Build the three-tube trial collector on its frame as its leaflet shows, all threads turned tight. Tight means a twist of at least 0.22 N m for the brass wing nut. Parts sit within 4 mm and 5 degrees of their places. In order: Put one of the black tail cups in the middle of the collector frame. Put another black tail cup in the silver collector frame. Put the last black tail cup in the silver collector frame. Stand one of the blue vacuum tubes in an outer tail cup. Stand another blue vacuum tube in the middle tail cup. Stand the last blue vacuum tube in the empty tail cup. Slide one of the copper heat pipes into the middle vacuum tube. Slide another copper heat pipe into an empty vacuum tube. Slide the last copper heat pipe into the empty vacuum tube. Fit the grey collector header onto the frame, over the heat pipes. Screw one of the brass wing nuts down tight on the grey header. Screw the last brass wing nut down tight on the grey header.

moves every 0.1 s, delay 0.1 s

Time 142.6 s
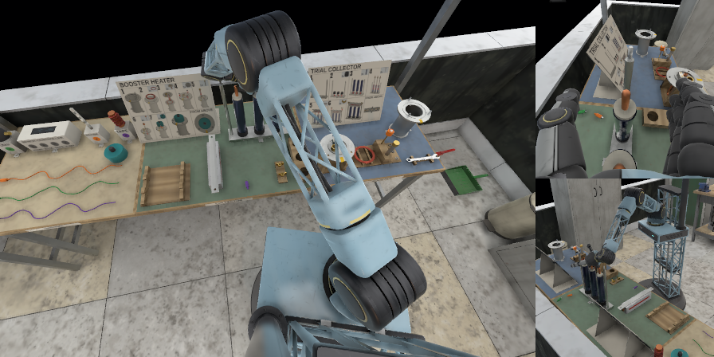C562 R509661454587546520522501402152t500410677i530591678m500590679r470591678e496565357

R492486498
R485475494501501502500t500503500i500497500m500497500r500497500
R480469486505503506500t500507500i500494500m500494500r500494500
R478470477509507511500t500510500i500491500m500491500r500491500
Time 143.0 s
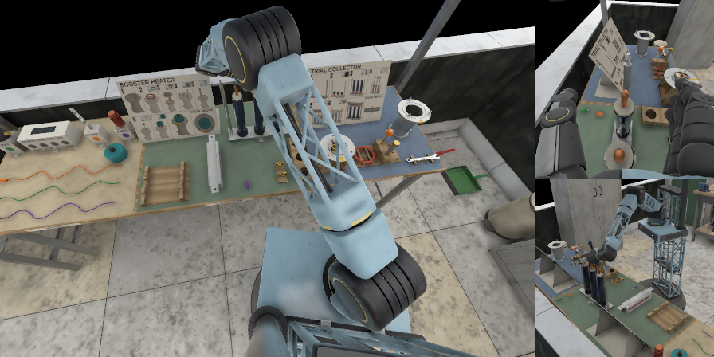C562 R503652451585548520520504402152t500411676i530588678m500587679r470587678e496559352

R474475466514512518500t500511499i500490499m500490499r500490499
R470483458516517522500t500510499i500489499m500490499r500489499
R466494454516520524500t500508500i500489500m500490500r500489500
R463508456515521524500t500507500i500489500m500490500r500489500
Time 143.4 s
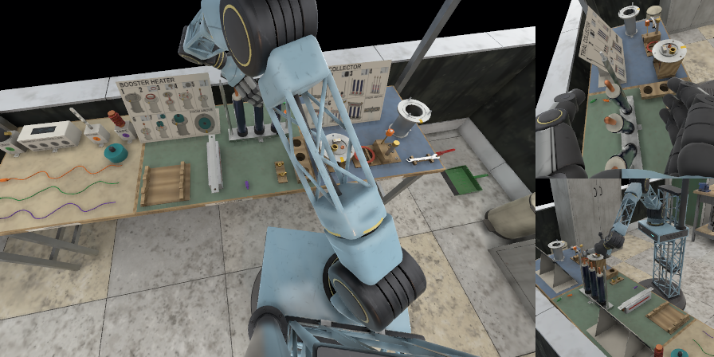C562 R490645435572567516494529404129t500422676i530574678m500574678r470574678e500543342

R460522461513522523500t500506500i500489500m500489500r500489500
R459532465511523522500t500506500i500489500m500489500r500489500
R458540469509523521500t500507500i500489500m500489500r500489500
R459544471508523520500t500508499i500488500m500489499r500488500
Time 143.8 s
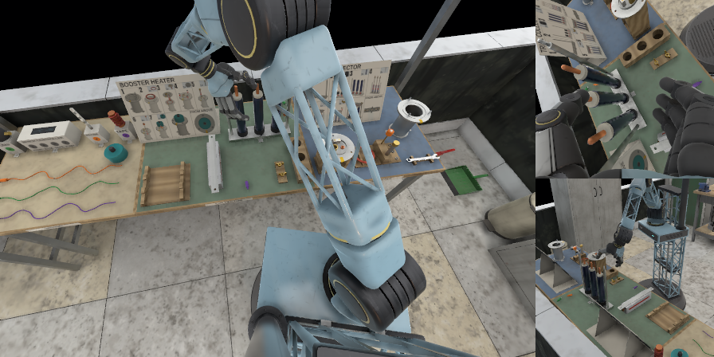C562 R473658420552585510455537419109t500429676i530561678m500562678r470561678e500539337

R460546473506523520500t500509499i500488500m500489499r500488500
R461547475505524519500t500509500i500488500m500489500r500488500
R462547475504524519500t500510500i500495500m500494500r500495500
R461548475502524518500t500510500i500495500m500495500r500495500
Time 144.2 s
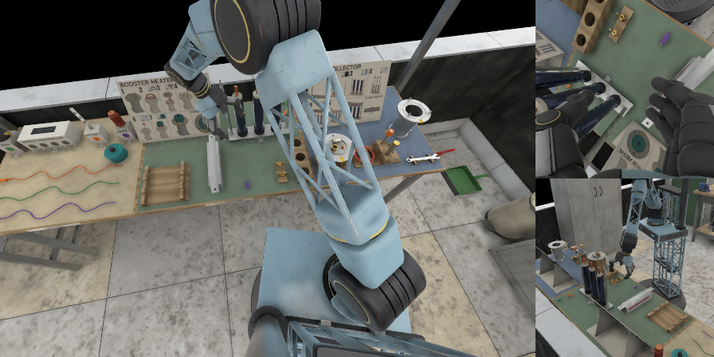C562 R456677408531595503422527444088t500438676i530548678m500550678r470548678e497542338

R461549475501524517500t500511500i500497500m500495500r500497500
R463549477500523516500t500510500
R468547479499521515500t500501500m500499500
R475541483498517512500t500506500i500495500m500495500r500495500
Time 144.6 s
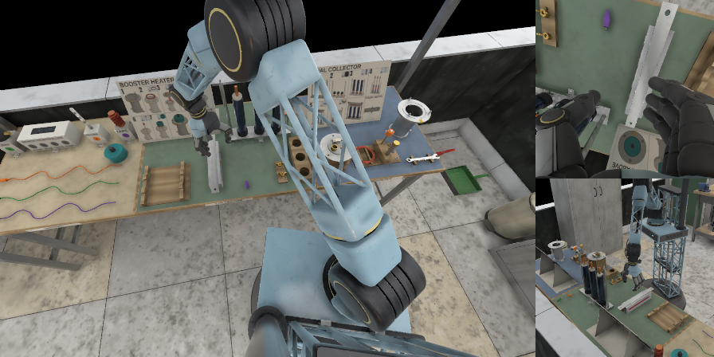C562 R440697399509600497404508473074t500449676i530546678m500546678r470546678e493548342

R483533489498511508500t500502500i500499500m500499500r500499500
R491523494499506505500t500501500
R497511498t500503500
hold
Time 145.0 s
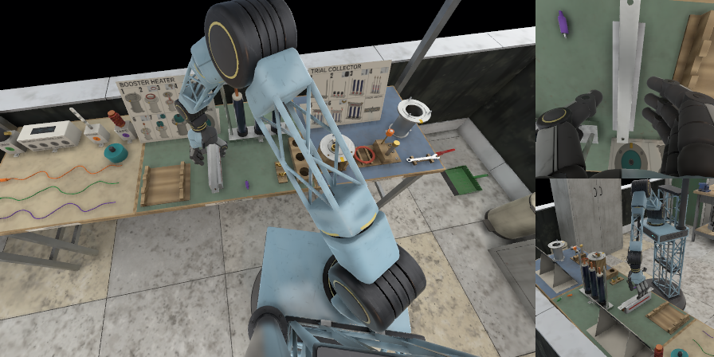C562 R434707396502600495401501484071t500450676i530544678m500544678r470544678e492554346

hold
hold
R501512501
R500524501500500501500
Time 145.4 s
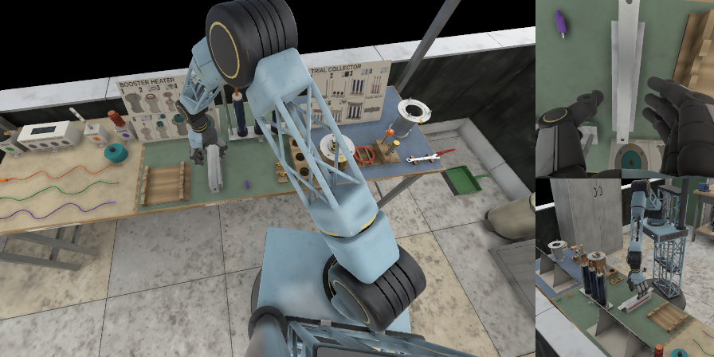C562 R434708396501600495401500484068t500452676i530545678m500544678r470545678e491555347

R500532502
R500530502
R500527501
R500524500500499500500e492516505
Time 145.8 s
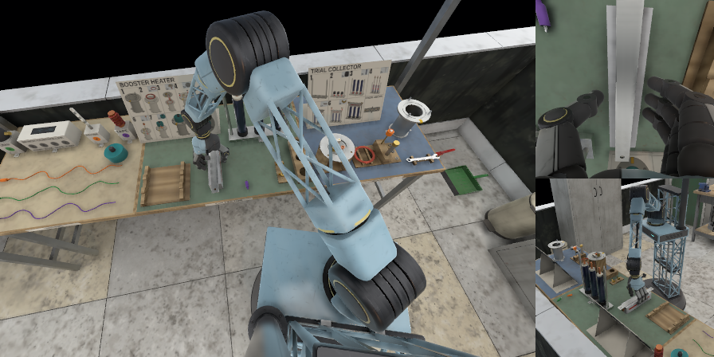C562 R434721396501600495401500484068t500452676i530545678m500544678r470545678e489563351

R500514500e494509502
Re498503500
hold
hold
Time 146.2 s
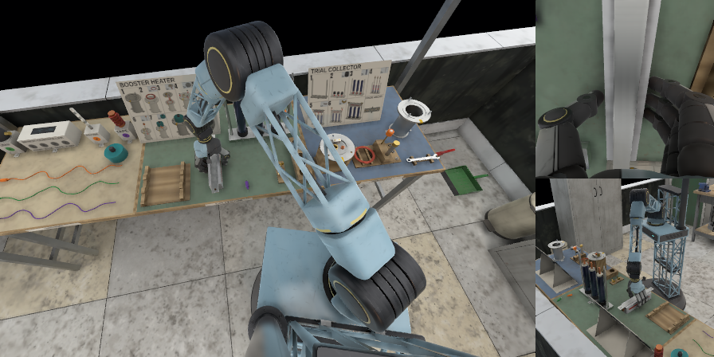C562 R434725396501600495401500483068t500452676i530545678m500544678r470545678e487566351

R500500500t500502500i500498500m500498500r500498500
Rt500505500i500495500m500495500r500495500
Rt500509500i500491500m500492500r500491500
Rt500511500i500489500m500490500r500489500
Rt500503499i500499500m500499500r500499500
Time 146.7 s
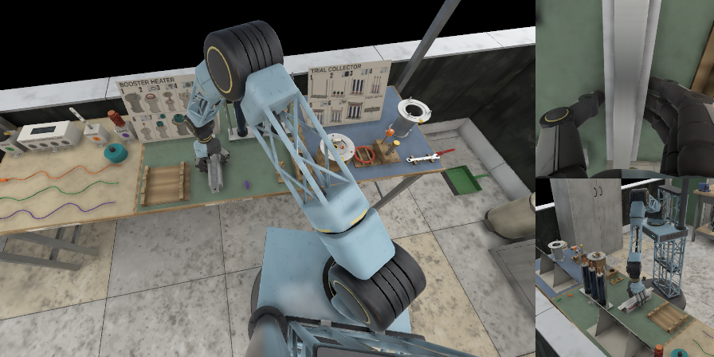C562 R434725396501600495401500483058t500458676i530539678m500539678r470539678e487566351

Rt500509498i500496499m500496499r500497499
Rt500515496i500493499m500493499r500494499
Rt500520495i500490498m500490498r500490498
hold
Rt500520495i500489498m500489498r500489498
hold
Rt500519495
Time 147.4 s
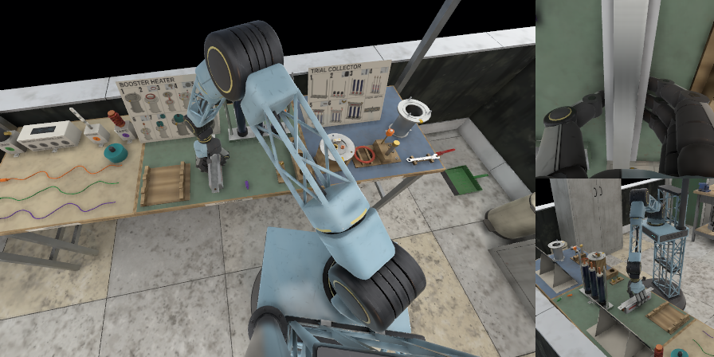C562 R434725396500600495401500483050t500462675i530536678m500536678r470536678e487566351

hold
R501497500500501500500
R502486499500502500500t500518496i500490498m500490498r500490498
R504471498500505500500
R511455496501513500500t500517496
R519445494501522500500
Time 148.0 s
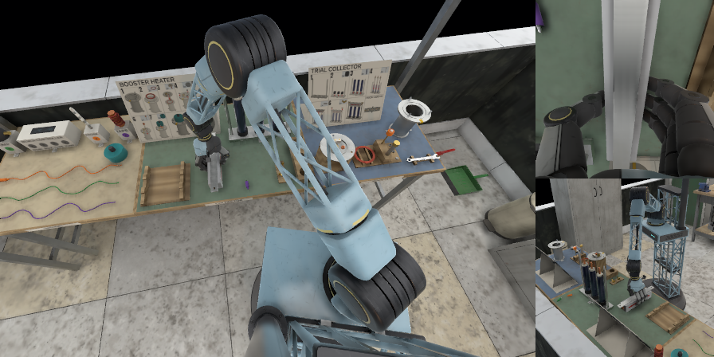C562 R436717396500600495401499489050t500462676i530536678m500536678r470536678e491557347

R525441493500528500500
R528441496500531499500
R529442504500532499500
R529443512499531499500e518466474
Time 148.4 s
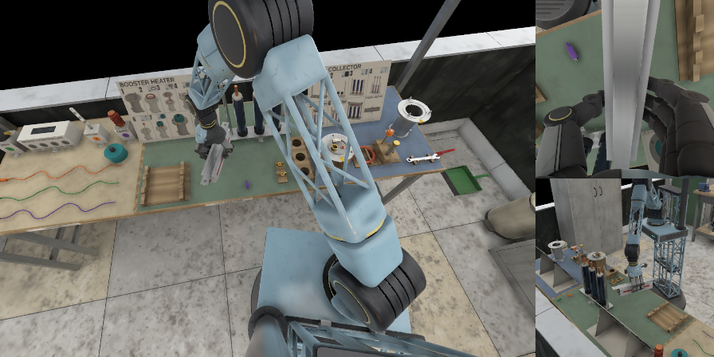C562 R446694394498600497405499530050t500462676i530536678m500536678r470536678e499538335

R528445521499528500500
R527447527499526500500
R526448532500525499500
R525449534500524499500
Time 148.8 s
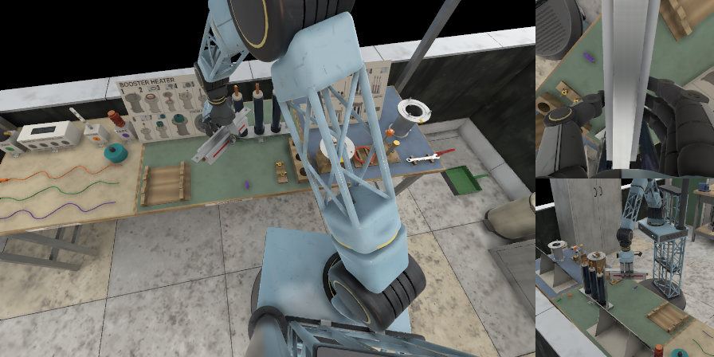C562 R458671403496600497424499565050t500462676i530536678m500536678r470536678e507528328

R525450534499523500500
R526450534499523500500
R525449534500523500500
R524451532500523500500
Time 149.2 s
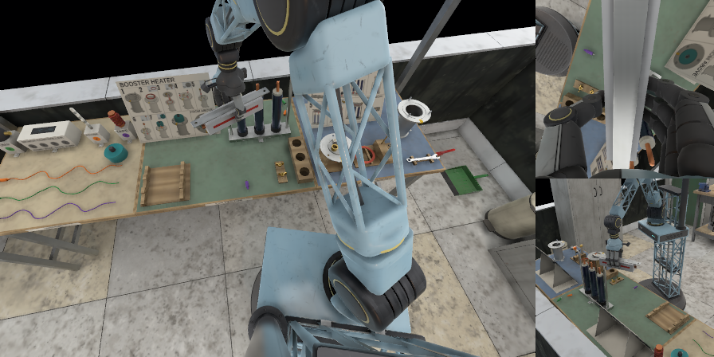C562 R468650417495600498451500587050t500462676i530536678m500536678r470536678e513524326

R522455530499521500500
R520461527499518500500
R514470520500514500500
R509480513500509500500
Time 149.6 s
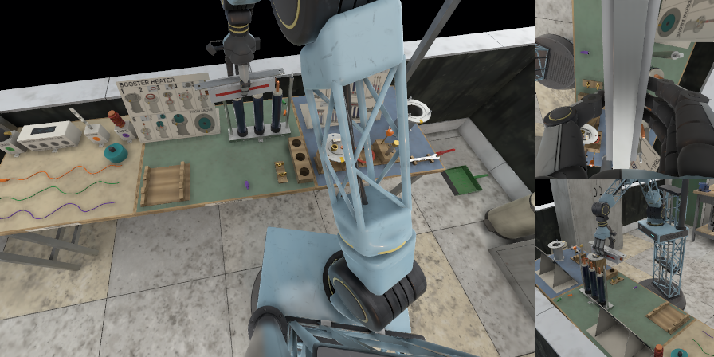C562 R477633429494600498478501598050t500462676i530536678m500536678r470536678e515524328

R504489506500504500500
hold
hold
hold
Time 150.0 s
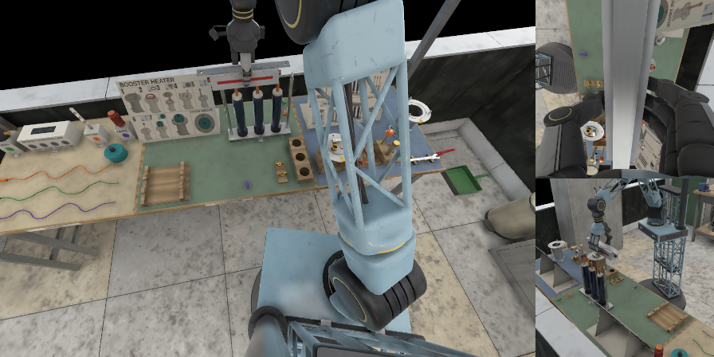C562 R479629432494600498484501599050t500462676i530536678m500536678r470536678e516524328

R506501510
R511503521e498511514
R515506528
R515508529
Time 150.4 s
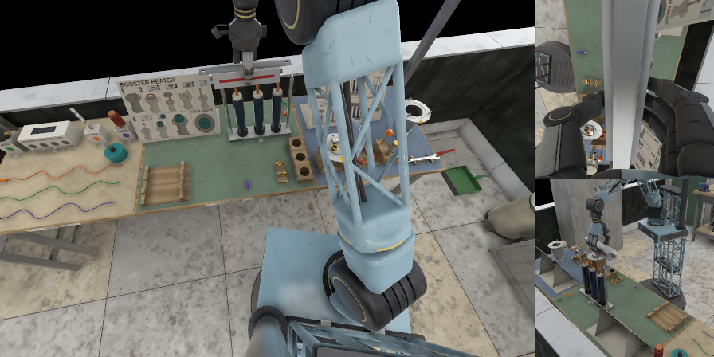C562 R481630437494600498484501599050t500462676i530536678m500536678r470536678e515528333

R515511527
R513515525501501501500
R509521518
R506523511501500500500
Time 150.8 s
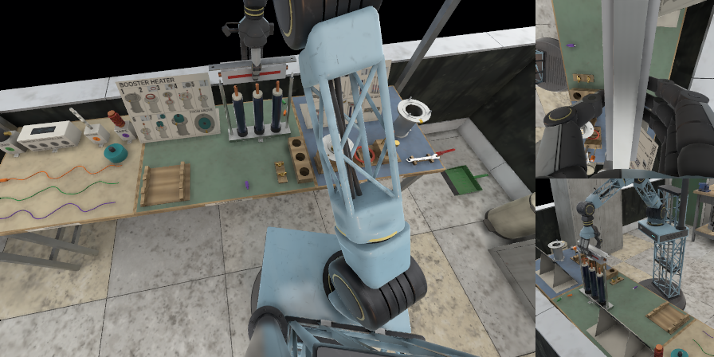C562 R487637449494600499485501599050t500462676i530536678m500536678r470536678e516535342

R504521505
R502517502
R502514499
R501513499
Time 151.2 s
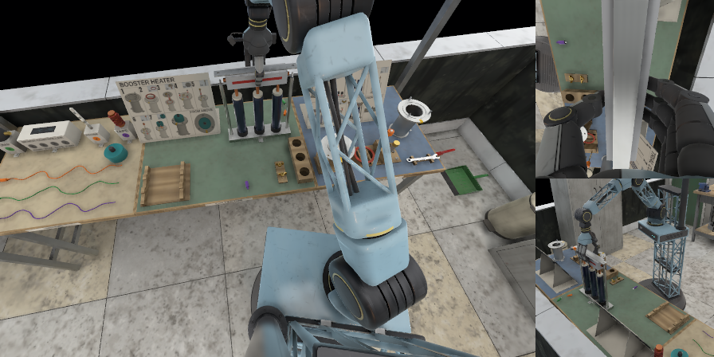C562 R488646451494600499484500599050t500462676i530536678m500536678r470536678e516538345

R501511499
R500508500
R498503500
R496500499
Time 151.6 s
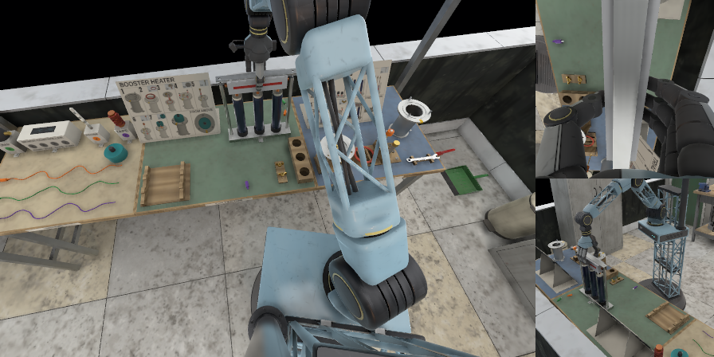C562 R489651451494600499485500599050t500462676i530536678m500536678r470536678e515539346

R497499499
R498500499
R500503499
R501506499
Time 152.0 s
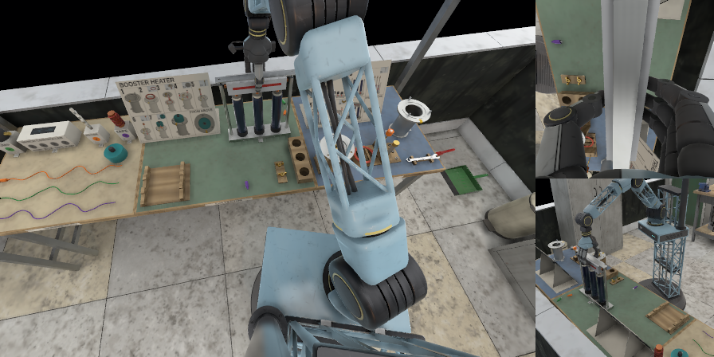C562 R488651451494600499485500599050t500462676i530536678m500536678r470536678e515539346

R501509500
R501510500
R500506500
R500501499
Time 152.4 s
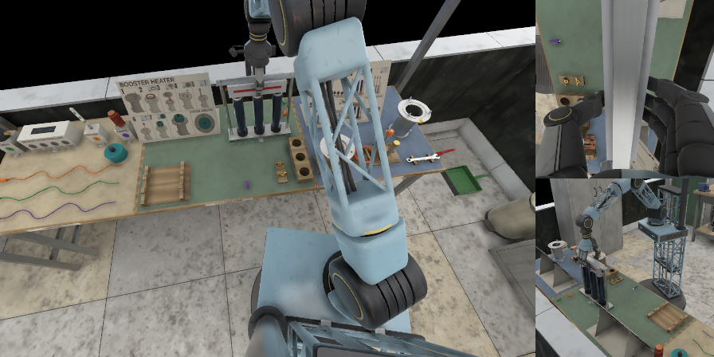C562 R488656451494600499485500599050t500462676i530536678m500536678r470536678e515541348

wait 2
R500501500t500516497i500494499m500491499r500494499
Rt500507501i500505502m500500502r500502501
Rt500484507i500530505m500514504r500531505
Rt500460505i500567493m500536504r500566494
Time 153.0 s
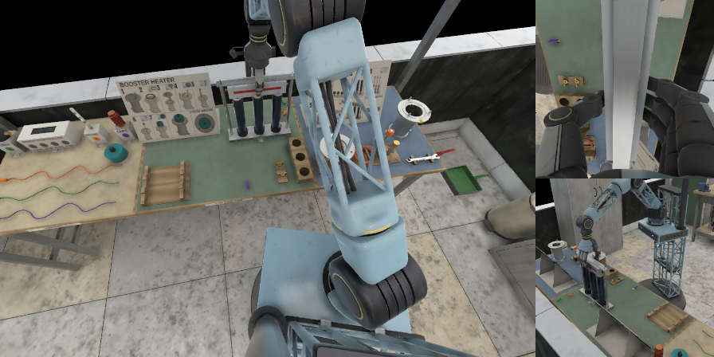C562 R488656451494600499485500599052t500462676i530538679m500537679r470538678e515541348

R500501500t500448499i500579479m500551499r500579481
Rt500457494i500559476m500541496r500560475
R501499499t500477494m500523495
Rt500489496i500512491m500508497r500512490
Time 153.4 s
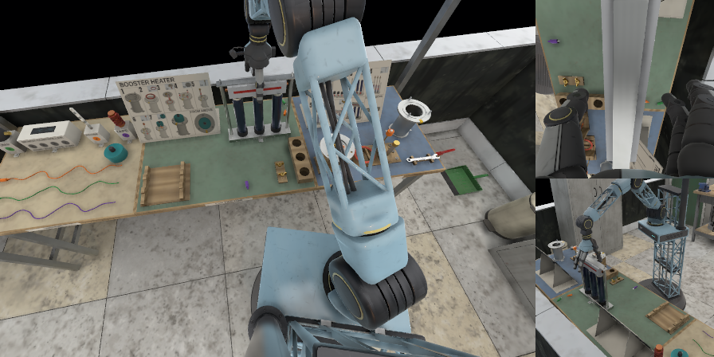C562 R488656451494600499485500599148t500414679i530617663m500586680r470617663e515541348

hold
R500498500t500496499
R500487500
R500475500t500501500m500498500
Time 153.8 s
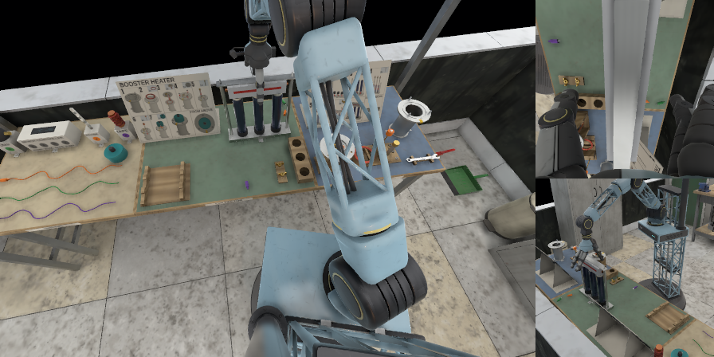C562 R488655451494600499485500599152t500408676i530624658m500590678r470624657e515540347

R501467499500498500500t500506500m500495500
R503466495500495500500t500509500m500492500
R508466482500488499500t500510500m500490500e506478479
R513467466500480498500t500510499m500489499
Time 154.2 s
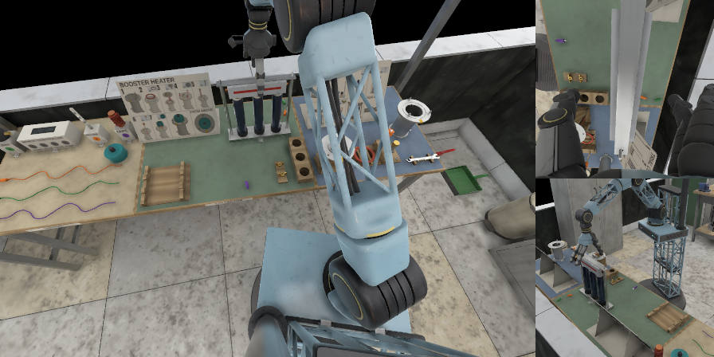C562 R489642449494600499479500598146t500414677i530623658m500583678r470624657e518534341

R516477451500475497500t500509499m500489499
R520491443499472496500t500507500m500489500
R521505439498470495500t500506499m500490500
R520514440498469494500t500506500m500489501
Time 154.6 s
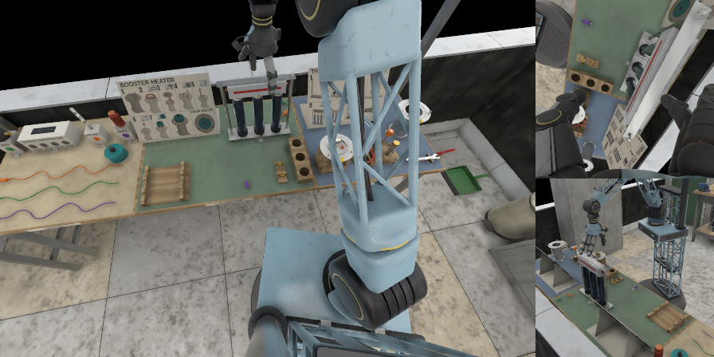C562 R496635428499600498445501583122t500424676i530623658m500570678r470624657e524519325

R519529448499470495500t500507499m500488500
R517544459500471496500t500508500m500488500
R516556472500473497500t500509500m500489500
R513561480499475498500t500509500m500489500
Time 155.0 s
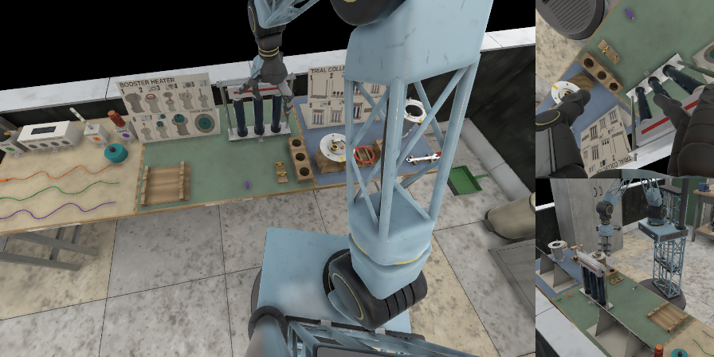C562 R504649408506600500415506552101t500432676i530623658m500556678r470624657e528515319

R512563486499477500500t500509500m500489500
R511563489500479501500t500509500m500488500
R511563490500479503500t500509500m500488500e501520532
R510564491499480504500t500510500m500495500
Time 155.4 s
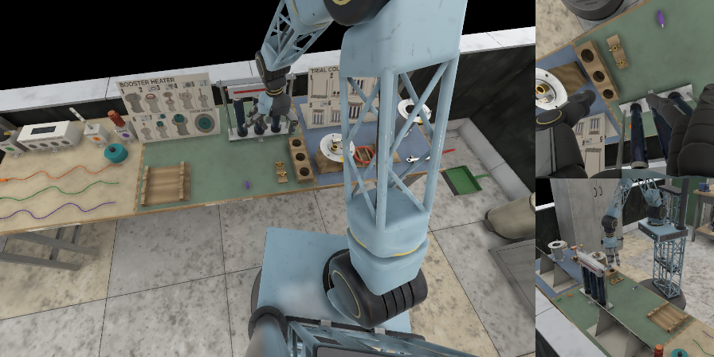C562 R509676403507600501402506521079t500441676i530623658m500544678r470624657e528522331

R510564492498481504500t500509500m500495500
R510563492499482504500t500510500m500497500
R508557494500485503500t500511500
R506549495500489502500t500512500
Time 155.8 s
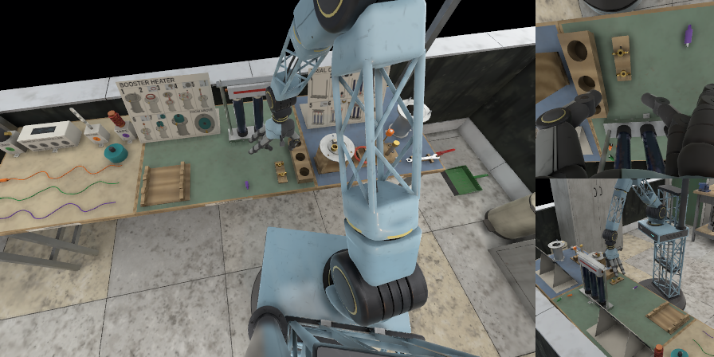C562 R513703399501600500400501492063t500451676i530623658m500538678r470624657e531535348

R503536497500493501500t500504499i500501499m500492498r500499501
R502523498500497501500t500501500m500499500r500501500
R501510499t500502500
Rt500503500m500499500r500500501
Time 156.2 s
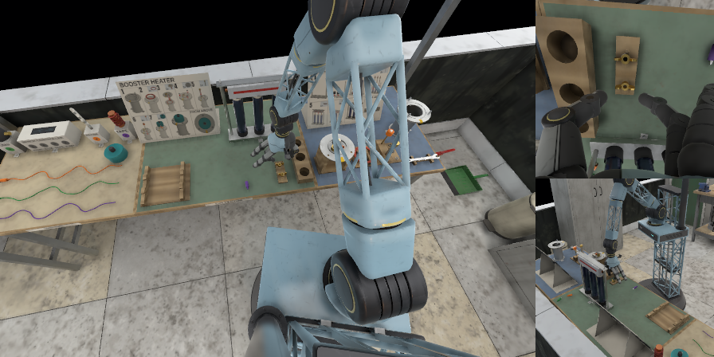C562 R514717398500600500401500484052t500458676i530623659m500533677r470625657e532543355

R500500500t500509499i500499501m500489498r500494505
Rt500502500i500502498m500501500r500499500
R500501500t500501500i500503497r500501499
R500509500i500503497r500505496
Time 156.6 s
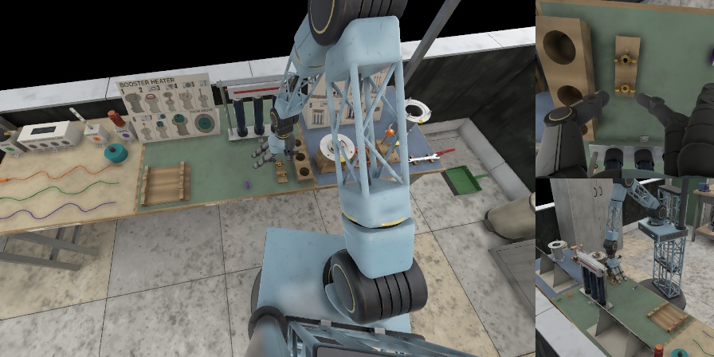C562 R514717398500600500401500484044t500463675i530622660m500530677r470619662e532543355

R500518500i500504497
R500521500m500502500r500504496
R499518499i500503497r500502498
R499510499i500501499
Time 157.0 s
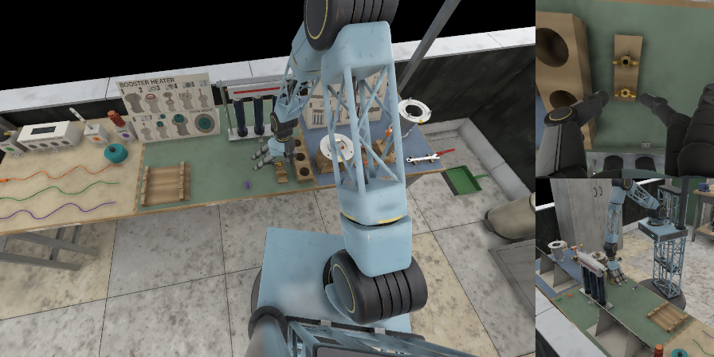C562 R514724398500600500401500484050t500462676i530624657m500536678r470624658e530548359

hold
hold
hold
R501498500501501500500
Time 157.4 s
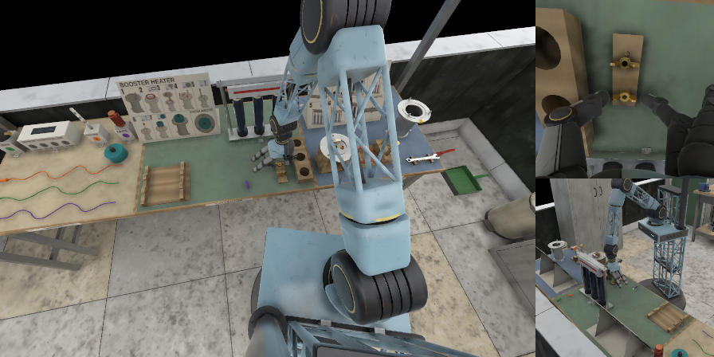C562 R514726398500600500401500484050t500462676i530625657m500536678r470625657e530549360

R502497499t500501500m500499500
Rt500505500m500495500
Rt500508500m500492500
Rt500506500m500494500
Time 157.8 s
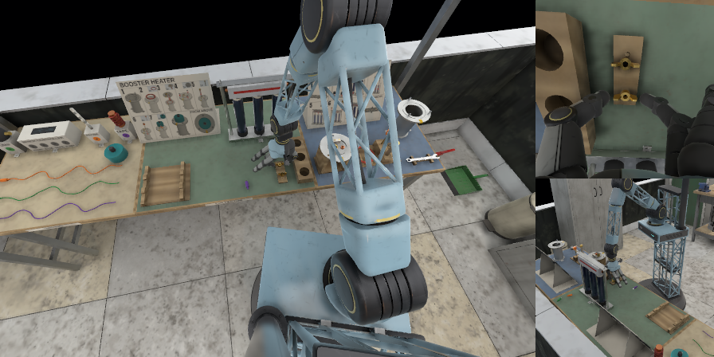C562 R514725398500600501401500485046t500464676i530625657m500534678r470625657e529548359

Ri500498501m500495499r500498501
R500500500t500507498i500493506m500489497r500494505
Rt500511496i500493506m500482494r500493506
Rt500512497i500492506m500482495r500492506
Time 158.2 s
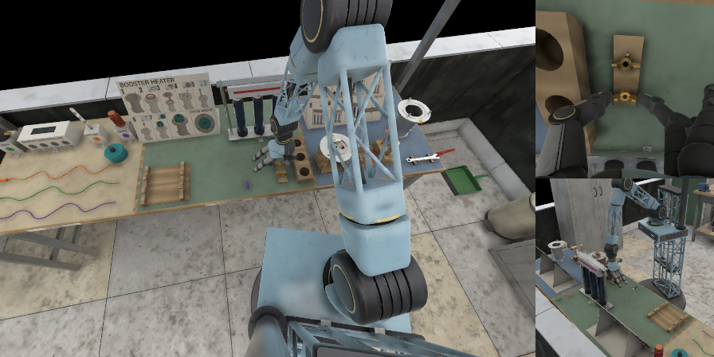C562 R514725398500600501401500485037t500468676i530621660m500529677r470621659e529548359

Rt500512497i500492506m500482495r500492506
Ri500492506r500492506
Ri500492505r500492505
Ri500492505r500492505
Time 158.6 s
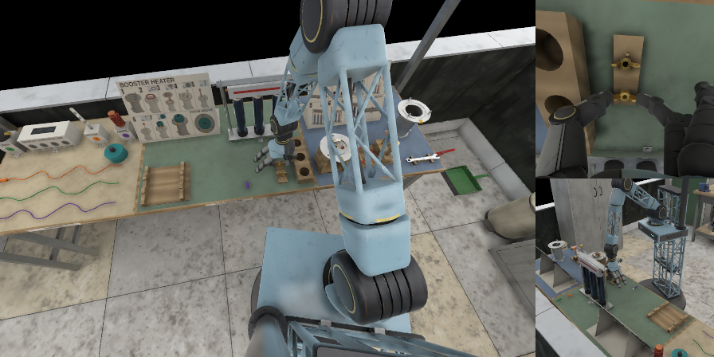C562 R514725398500600501401500485036t500469675i530612667m500528677r470612667e529548359

Ri500492505r500492505
R500498500i500492505r500492505
R500486501i500492505r500492505
R500472502i500493504r500492504
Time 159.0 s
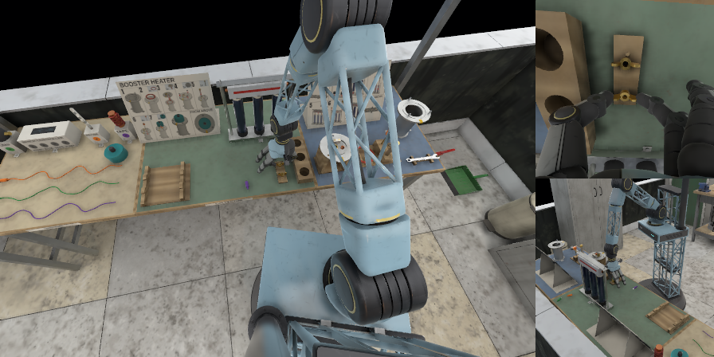C562 R514725398500600501401500485036t500469675i530603673m500528677r470603672e530547358

R502457507
R503448513499499500500e515469474
R505441520r500497501
R506439524500498500500
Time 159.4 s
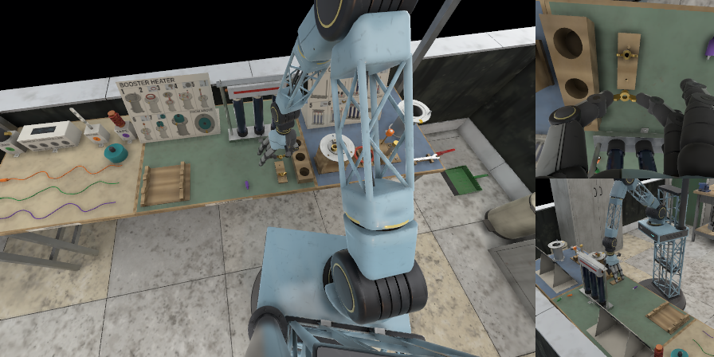C562 R515706402500600500401500484036t500469675i530597676m500528677r470596676e536534347

R507438527500498500500
R508439527
R507439528499499500500
R507440528499498500500
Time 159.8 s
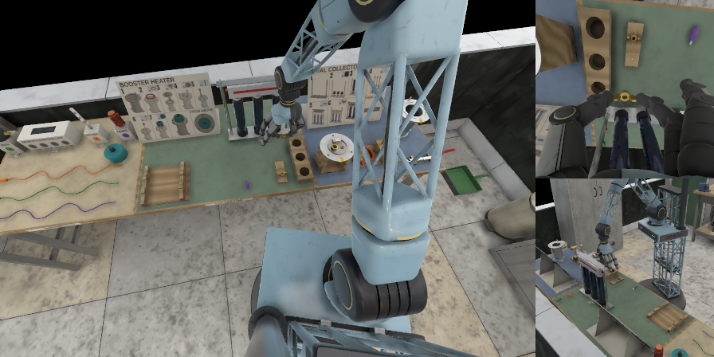C562 R518680412500600501402500482036t500469675i530597676m500528677r470594676e543524337

R508440529
R508441530500498500500e504491488
R508442533e502494493
R507444536500498499500
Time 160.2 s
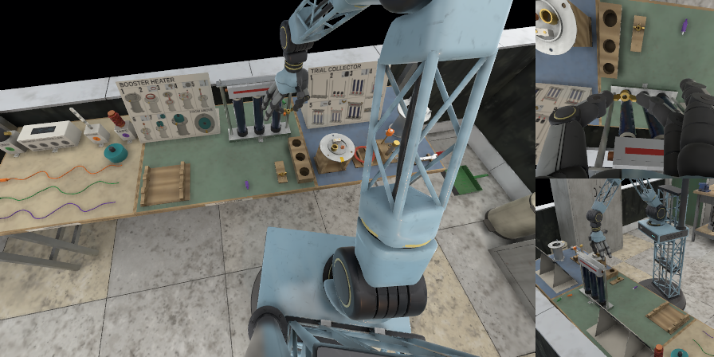C562 R521654425500600500402500479036t500469675i530597676m500528677r470594676e546520332

R506451543
R505459550
R503472555
R502484555500500500500
